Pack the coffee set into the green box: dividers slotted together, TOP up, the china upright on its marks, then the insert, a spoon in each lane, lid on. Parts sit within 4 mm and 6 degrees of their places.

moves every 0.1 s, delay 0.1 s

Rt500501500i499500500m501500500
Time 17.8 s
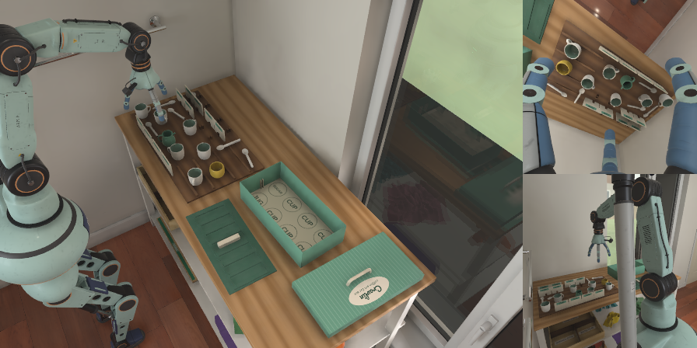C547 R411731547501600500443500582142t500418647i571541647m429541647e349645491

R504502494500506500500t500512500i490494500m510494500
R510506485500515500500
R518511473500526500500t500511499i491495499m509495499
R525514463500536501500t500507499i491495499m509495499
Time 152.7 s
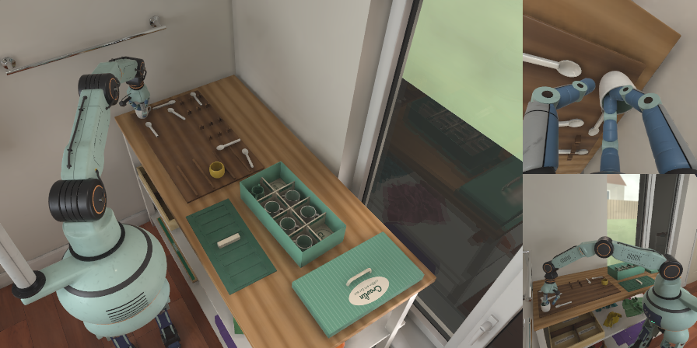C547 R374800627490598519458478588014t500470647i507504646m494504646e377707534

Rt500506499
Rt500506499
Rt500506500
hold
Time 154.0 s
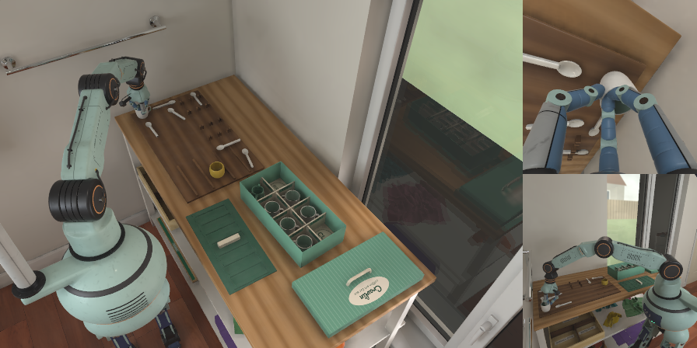C547 R374800627490598519458479588001t500485646i505500646m496500646e377707534

hold
R500500500
R500493500
R500484500
R500477500
R500476500
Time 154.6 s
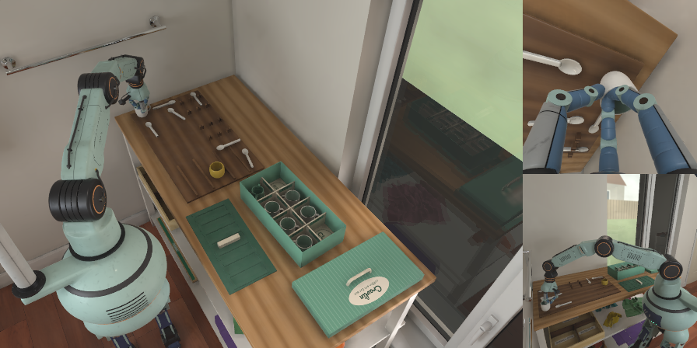C547 R374797627490598519458479588001t500485646i505500646m496500646e377706534

R500484501
hold
hold
hold
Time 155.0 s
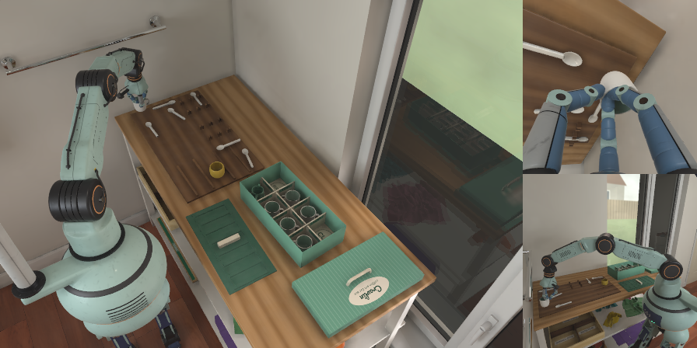C547 R374790627490598519458479588001t500485646i505500646m496500646e377703533

R507492493500502500500
R515485486500505500500
R525486478500508500500
R533493471500511500500
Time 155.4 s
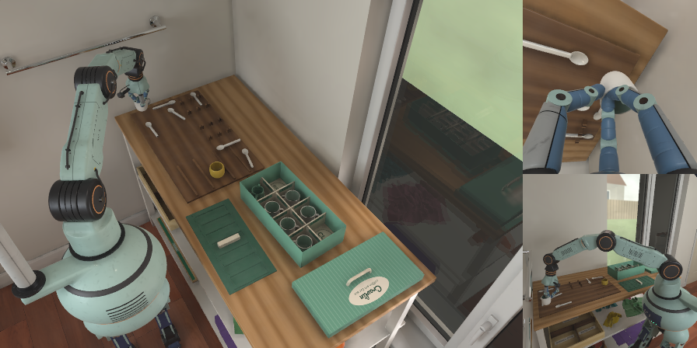C547 R377787624491598520461478590001t500485646i505500646m496500646e378697530

R536496469500513500500
R536496468499513500500
R537496468499513499500
R536496468499513499500
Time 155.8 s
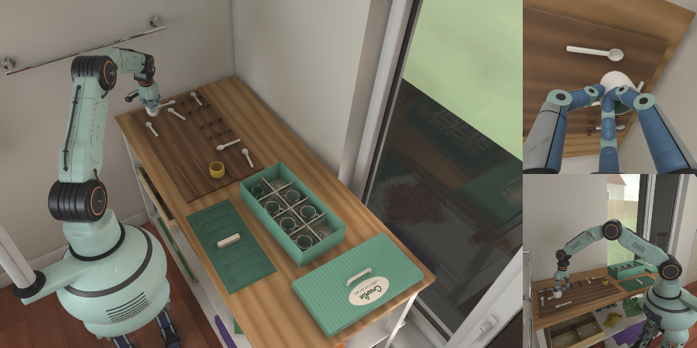C547 R393785611494598521478478595001t500485646i505500646m495500646e383683522

R536496468499513500500
R536496468499512500500
R536497468499513500500
R536497468499513499500
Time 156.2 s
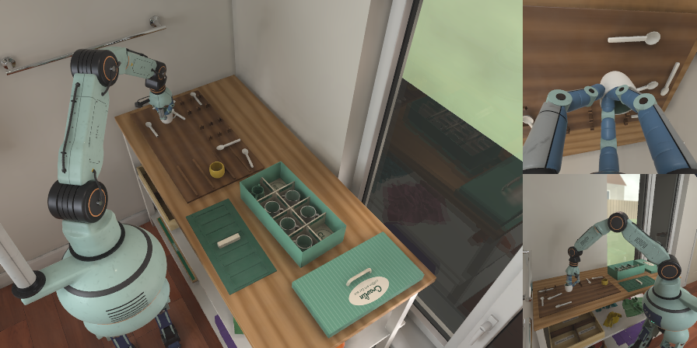C547 R409783597499598521497479598001t500485646i505500646m495500646e388674515

R536496468499513499500
R536496469499513500500
R537496468499513500500
R537496468500513499500
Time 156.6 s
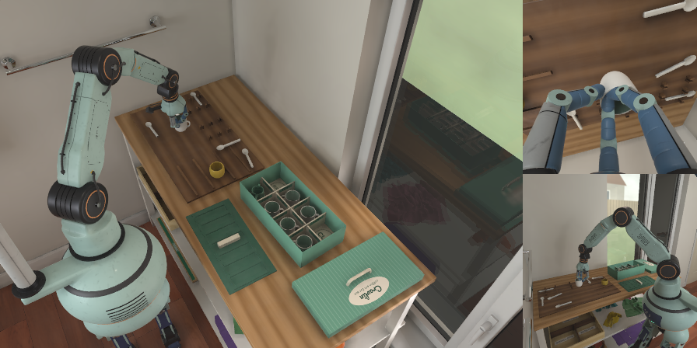C547 R424782583503598521516479596001t500485646i505500646m495500646e394668508

R536497468500513499500
R535497469499512500500
R536496469499512500500
R537496468499513500500
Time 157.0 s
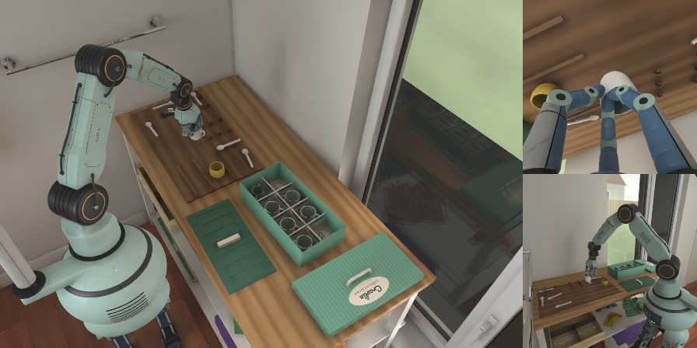C547 R441780569507598520534479592001t500485646i505500646m495500646e399663502

R536496469499513500500
R535497469499513500500
R535497469499513499500
R537497468499513499500
